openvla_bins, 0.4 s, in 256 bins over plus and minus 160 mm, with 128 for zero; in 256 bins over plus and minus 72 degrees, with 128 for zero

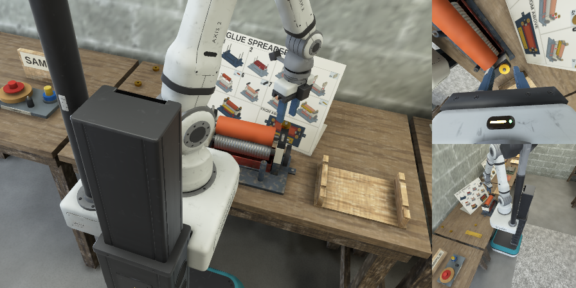R 200 -84 1017, -6 74 67, 77 -40 50, 42. Base. Camera 794, 6 -74 -67

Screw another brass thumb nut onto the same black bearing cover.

84 86 158 129 113 114 112 128 128 128
